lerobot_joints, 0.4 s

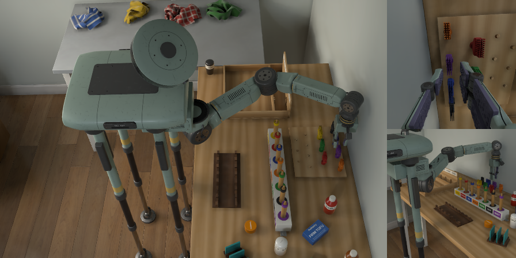R joints -34 106 89 68 76 97 58, 842 -15 117, -1 0 -100, -100 6 1, 30. Torso joints 615. Base. Camera 363 -1213 1680, -8 63 -77, 100 3 -7
{"j1.pos": -33.9, "j2.pos": 105.6, "j3.pos": 88.6, "j4.pos": 68.4, "j5.pos": 75.7, "j6.pos": 97.3, "j7.pos": 57.7, "grip.pos": 25, "t1.pos": 614.7, "forward.pos": 0.0, "left.pos": 0.0, "turn_left.pos": 0.0}

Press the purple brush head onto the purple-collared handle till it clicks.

{"j1.pos": -33.5, "j2.pos": 105.3, "j3.pos": 89.0, "j4.pos": 68.0, "j5.pos": 76.4, "j6.pos": 96.6, "j7.pos": 57.9, "grip.pos": 25, "t1.pos": 614.7, "forward.pos": -0.2, "left.pos": 0.2, "turn_left.pos": 0.0}
